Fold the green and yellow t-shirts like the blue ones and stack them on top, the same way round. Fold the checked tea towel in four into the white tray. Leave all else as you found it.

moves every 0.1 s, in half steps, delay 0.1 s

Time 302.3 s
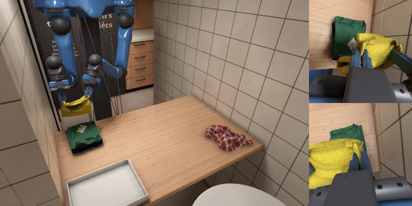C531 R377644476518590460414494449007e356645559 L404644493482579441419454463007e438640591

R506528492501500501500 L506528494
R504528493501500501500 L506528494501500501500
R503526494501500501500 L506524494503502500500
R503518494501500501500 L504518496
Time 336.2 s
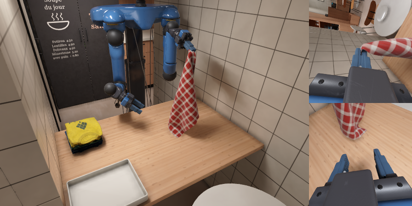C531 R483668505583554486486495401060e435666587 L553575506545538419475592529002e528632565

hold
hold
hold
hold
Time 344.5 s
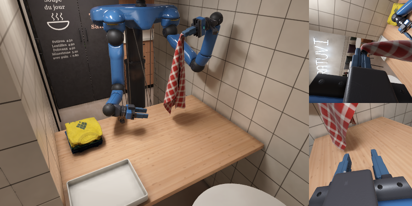C531 R491671500596522518519500402048e435665570 L540556520417527451519596521002e575617569

hold
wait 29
R507498502501496499490
R516496502500490497500
R528492501499484499500
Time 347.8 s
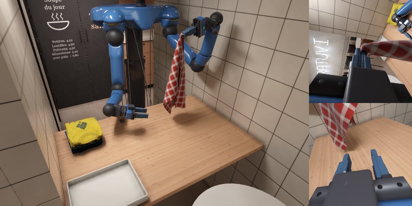C531 R492671501596521520521500402048e435664568 L540556520417527451519596521002e575617569

R538490499500478500500
R547490500501474499500
R554488501501470499500
R558486503501470499500
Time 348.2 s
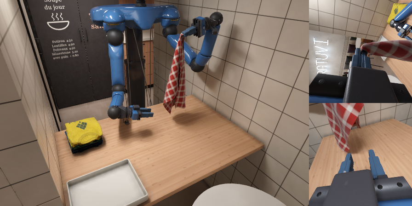C531 R501669501591520537538500407038e439661556 L540556520417527451519596521002e575617568

R559486504501470499500
R559488507501470499500
R559488507499472499500
R555488508499476499500
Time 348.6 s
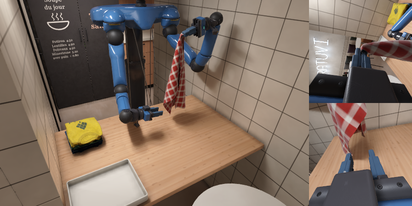C531 R515666502580518558558501419038e447655543 L540556520417527451519596521002e575617568

R549490511500482500500
R542496512500490500500
R534498515500496500500
R528498518500498500500
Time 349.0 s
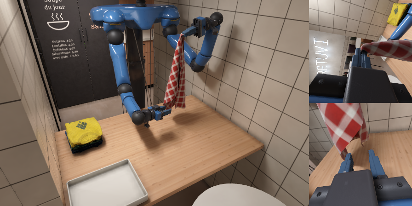C531 R525665504572518567568500426038e453652539 L540556520417527451519596521002e575617568

R525500520
R525502520
R525504520
R522504523
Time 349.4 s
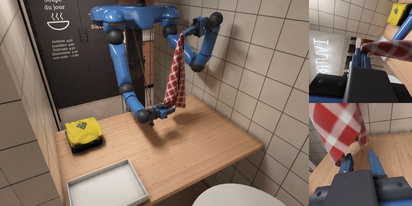C531 R531665508572518567568500427038e455653541 L540556520417527451519596521002e575617569

R522504523
R519504520
R517504520
R514504517
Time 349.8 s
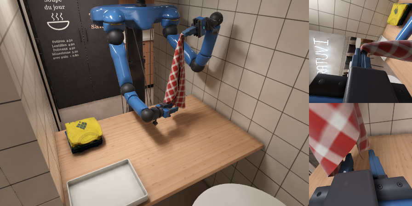C531 R536666513572518567568500427038e456654544 L540556520417527451519596521002e575617569

R511502514
R507502510
R504500507
R503500503
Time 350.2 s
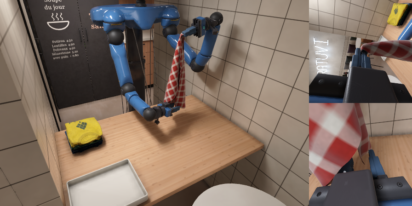C531 R538667516572518567568500427038e457655546 L540556520417527451519596521002e575617569

hold
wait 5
R499498501500500500462
hold
R500500500
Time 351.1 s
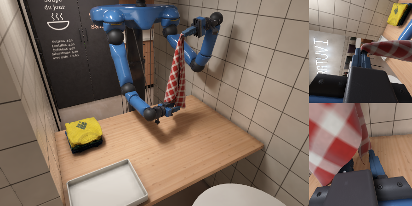C531 R538667516572518567568500427038e457655546 L540556520417527451519596521002e575617569

hold
hold
hold
hold
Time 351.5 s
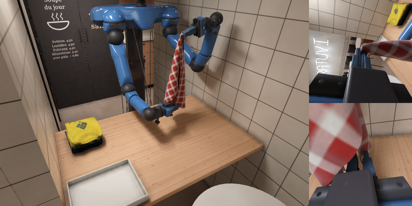C531 R538667516572518567568500427002e457655546 L540556520417527451519596521002e575617569

hold
hold
hold
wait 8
R496496496497502500500 L501500501500498500500
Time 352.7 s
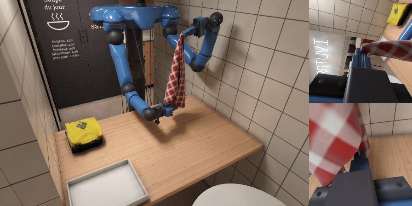C531 R538667516572518567568500427002e457655546 L540556520417527451519596521002e575617569

R493494487496504501500 L504500501500496500500
R488490479494506503500 L507502502500492500500
R482484470490508504500 L510502502501490499500
R478480463486510505500 L514502500501486499500
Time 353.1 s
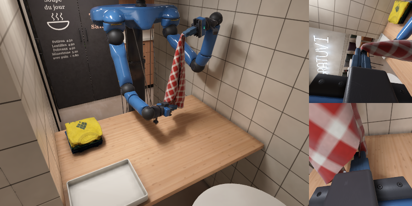C531 R536665511574523563565498424002e455655545 L542557520420527447518596522002e576617569

R477478459484510504500 L517502500500484500500
R475476457483512505500 L520504500500482500500
R473474457481514507500 L520506500501480499500
R474472461481512507500 L521506502501478499500
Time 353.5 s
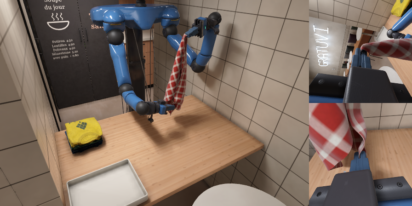C531 R530660502578534552558490419002e453654543 L546558520428528436515596525002e577619572

R474472464481512507500 L524504502501476499500
R472468468480514508500 L525506500501476499500
R471466470477518511500 L524506499501478499500
R474464473474518511500 L521506499501480499500
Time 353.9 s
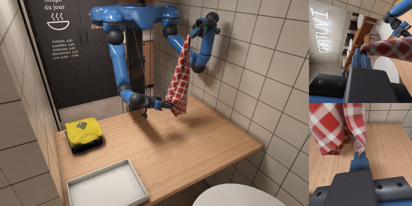C531 R524653494581546536549481415002e450654543 L551559520441529425511595528002e579621574

R475462474476516509500 L518506499500480500500
R475462474476516509500 L517504500500482500500
R478462474473518509500 L517504500501484499500
R478462477473518509500 L517506500501486499500
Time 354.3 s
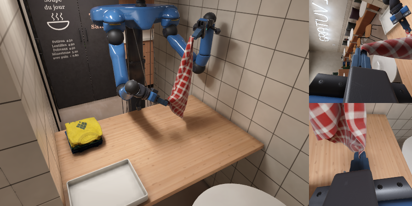C531 R518645488580558515540467415002e450654542 L555560520452530417507595530002e578622575

R476462478474518511500 L514506500501486499500
R478462477474516511500 L514506500500486497500
R479462478473516509500 L513506499499486496500
R478462480473516509500 L514510497497486494500
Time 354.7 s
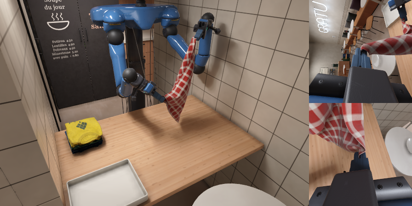C531 R513636483576565493532453418002e450654541 L559562520462531413506595531002e578623575

R476462478474516511500 L517512498497484494500
R478460477474516511500 L518514499499482493500
R478458477473516509500 L521518499499478493500
R479462478474514508500 L526522498497476491500
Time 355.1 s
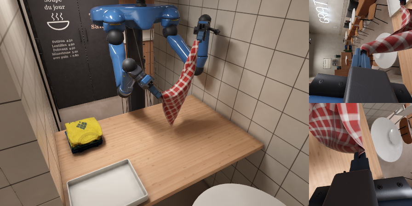C531 R508627478568567470527439425002e452653540 L563565519476531408506595530002e575627576

R479466478477512508500 L527526496500474492500
R481466480481510507500 L526530495502472490500
R482468481483510508500 L526532495502470490500
R483468483484510510500 L528532495503470492500
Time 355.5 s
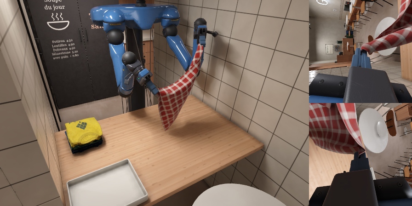C531 R504620474561565455525430433002e453651537 L569572518498532405507595532002e568633577

R483468483484508510500 L530532496504470493500
R483468483484508510500 L528534495506470494500
R483470483486510508500 L527534496507468496500
R483470483486510508500 L527536496510468496500
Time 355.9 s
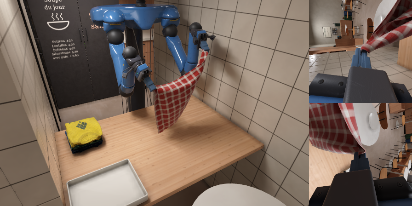C531 R500613470553563444526425439002e456648534 L575580517521536409503593537002e560638577

R485470484486510511500 L526536495513470499500
R486472486487508510500 L526534495514472497500
R486472486487508510500 L526532498514472497500
R486474486490508510500 L523532498514474497500
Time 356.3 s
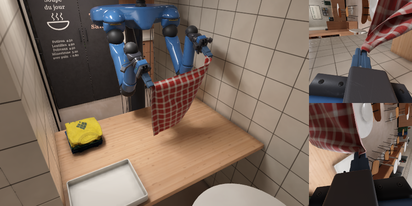C531 R497607466544561434528421446002e459646532 L581587516541544420495589546002e552640576

R488476487490508510500 L521530496516476496500
R489478488489508508500 L521528496516476496500
R490480490487508507500 L518526496514478497500
R490482490489506505500 L516524499514482497500
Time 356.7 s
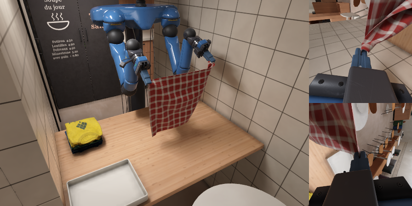C531 R494602463536558427530419450002e461644530 L586594515555551434488583554002e547641575

R492484491491506505500 L513520499514484497500
R493486493494506506500 L513516499511488497500
R494488494 L510514499511490497500
R497492497497502503500 L507510499507492499500
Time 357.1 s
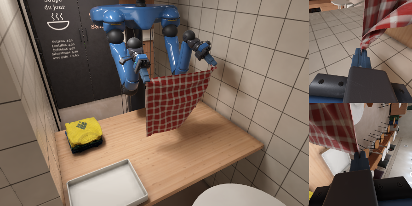C531 R493599462531556423531417453002e463642529 L588598514562556445484578561002e545640574

L503504500
R497498500 L501502501501498499500
hold
L500500500500500500500
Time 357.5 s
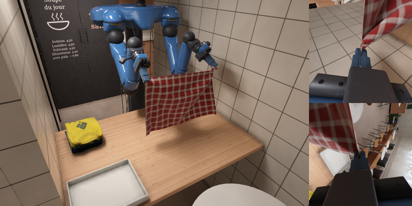C531 R492599461530555422532417453002e463642529 L589599514564556447484577562002e545640574

hold
hold
hold
R501498501
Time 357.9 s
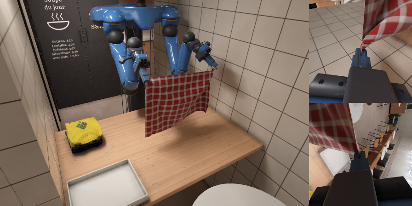C531 R492599461530555422531417453002e463642529 L589599514563556447484577561002e545640574

hold
hold
hold
hold
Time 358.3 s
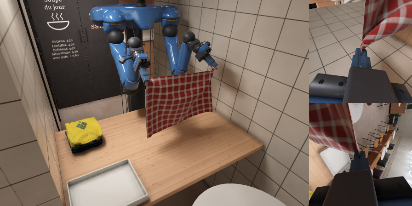C531 R493599461530555422531417453002e463642529 L589599514563556446484577561002e545640574

hold
hold
hold
hold
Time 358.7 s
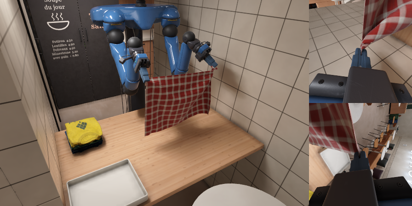C531 R493599461530555422531417453002e463642529 L589599514563556446484577561002e545640574

hold
hold
hold
hold
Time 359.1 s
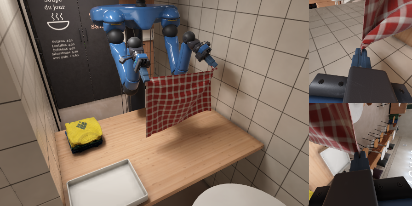C531 R493599461530555422531417453002e463642529 L589599514563556446484577561002e545640574

hold
hold
hold
hold
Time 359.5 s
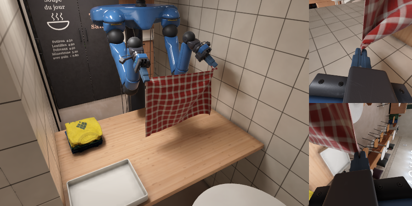C531 R493599461530555422531417453002e463642529 L589599514563556446484577561002e545640574

hold
hold
hold
hold
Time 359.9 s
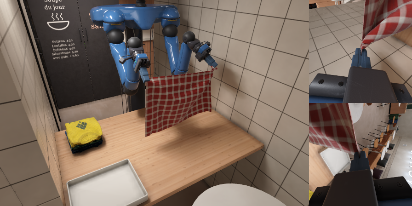C531 R493599461530555422531417453002e463642529 L589599514563556446484577561002e545640574

hold
hold
hold
hold
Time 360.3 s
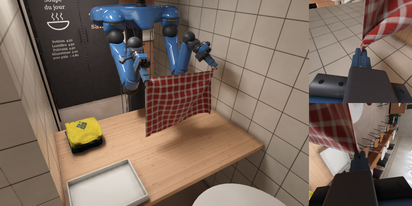C531 R493599461530555422531417453002e463642529 L589599514563556446484577561002e545640574

hold
hold
hold
hold
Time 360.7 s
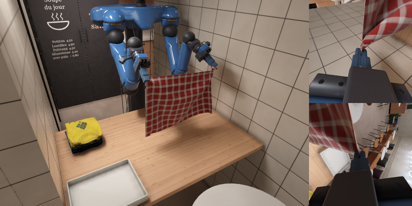C531 R493599461530555422531417453002e463642529 L589599514563556446484577561002e545640574

hold
hold
hold
hold
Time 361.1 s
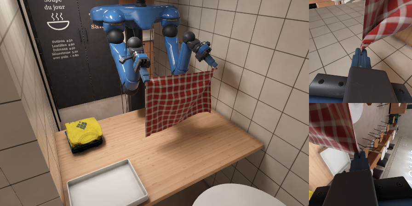C531 R493599461530555422531417453002e463642529 L589599514563556446484577561002e545640574

hold
hold
hold
hold
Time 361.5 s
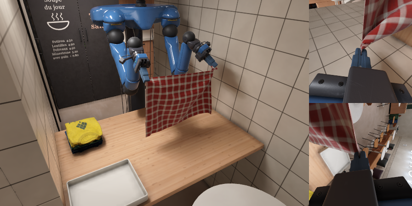C531 R493599461530555422531417453002e463642529 L589599514563556446484577561002e545640574

hold
hold
hold
hold
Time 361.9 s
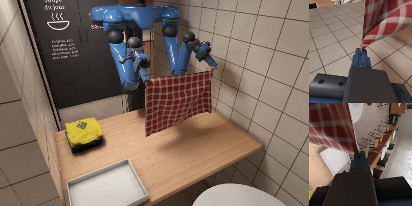C531 R493599461530555422531417453002e463642529 L589599514563556446484577561002e545640574

hold
hold
hold
B500493500
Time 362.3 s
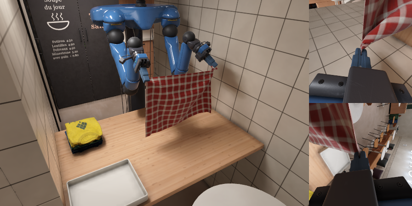C531 R493599461530555422531417453002e463642529 L589599514563556446484577561002e545640574

B500480501
B500466501
B500458501
B500456500
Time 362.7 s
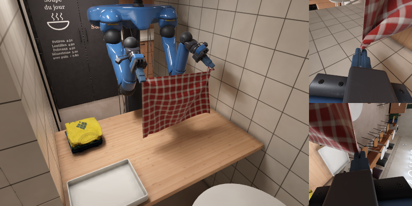C531 R483599456530555422532417454002e452642523 L579599509563556446483577561002e534640568

B500461500
B500472501
B500488501
hold
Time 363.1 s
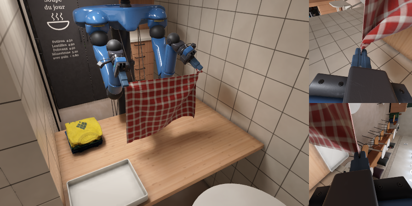C531 R469599448531555423531417453002e441642517 L565599501564556447484577562002e522640562

R514496509
hold
hold
hold
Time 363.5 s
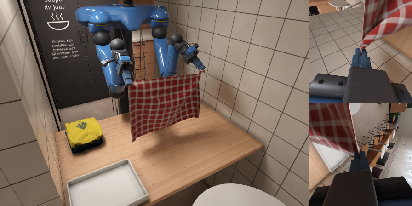C531 R473599450530555422532417454002e442642518 L569599503563556447483577561002e524640563

hold
hold
hold
hold
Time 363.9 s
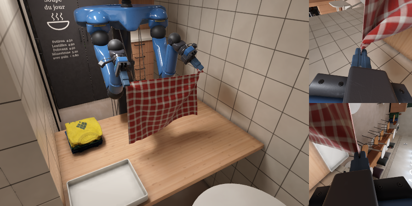C531 R471599449531555423532417453002e441642517 L567599502564556447483577561002e523640562

hold
hold
hold
hold
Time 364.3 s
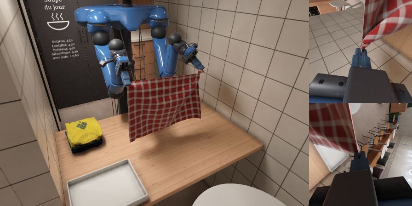C531 R471599449531555423532417453002e442642517 L567599503563556447483577561002e523640562

hold
hold
hold
hold
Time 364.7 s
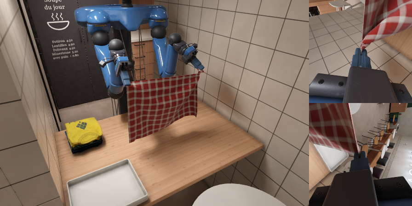C531 R471599449531555423532417454002e441642517 L568599503563556447483577561002e523640562

hold
L499500501500502500500
R499500501 L499500501500506500500
R500502503 L500502503499510499500
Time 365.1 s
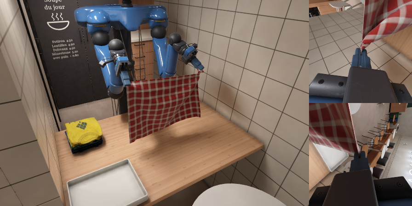C531 R471599449531555423532417453002e441642517 L567599503562556445485577562002e523641563

R500504503 L501504504499516499500
R499504504 L501504504497520497500
R499506504501500501500 L500506506497524497500
R499508504 L500508506497530497500
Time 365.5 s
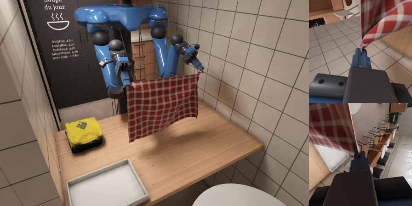C531 R471600450530556423532418453002e441643518 L567600503555554436495578562002e527644567

R500506506 L501506504497532497500
R498506507 L500506506497532497500
R497506506 L500506506496532499500
R499506504501500501500 L499508504496532499500
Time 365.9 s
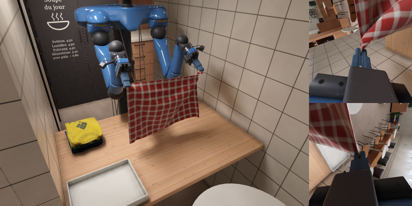C531 R471602451530556423532418453002e441644520 L567602504538551423512580559002e533647574

R499508504 L499506504497532497500
R499508504 L500506506497532497500
R499506504501500499500 L500508506497534497500
R499506504 L500508506496534496500
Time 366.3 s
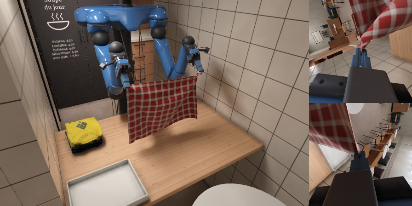C531 R470604452530557424532419452002e440645521 L567604505519549415528581552002e539649580

R497506506 L499506504496532496500
R497506506 L499506504497532497500
R499506504501500501500 L500506506496532499500
R499508504 L500506506496532499500
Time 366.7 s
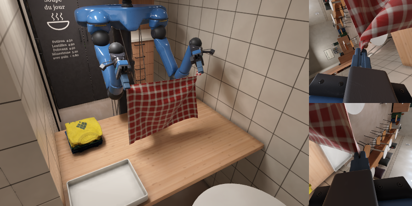C531 R470605453530558424532419451002e440646522 L567605506498546411541581541002e543649585

R499506504 L500508506497532497500
R499506504 L500506506497532497500
R499506504501500501500 L499506504497532497500
R499506504 L499506504496532496500
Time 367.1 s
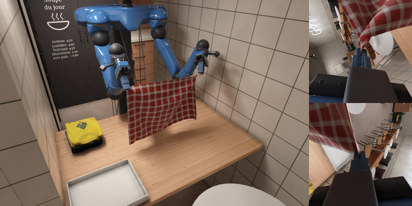C531 R470607454530558424533419451002e439647523 L567607507477544413551581528002e548648587

R499508504 L500508506496532496500
R497508506 L500508506497532497500
R497506506 L500506506497532497500
R499506504 L500506506497530497500
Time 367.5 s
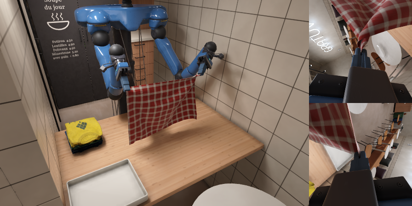C531 R469609455530559425533420451002e438649525 L567609508458543420559580512002e553645587

R499506504501502501500 L500506506497526497500
R499504504 L499504504497522497500
R500504503 L500504503499518499500
R499502501 L500502503499512499500
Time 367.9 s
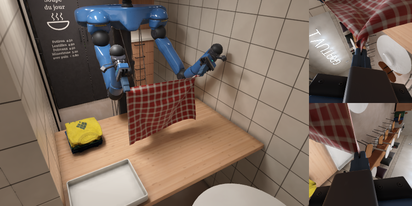C531 R469610456529559425533420450002e438649526 L567610509445542428561579500002e556643586

R499502501 L500502503500508500500
hold
hold
hold
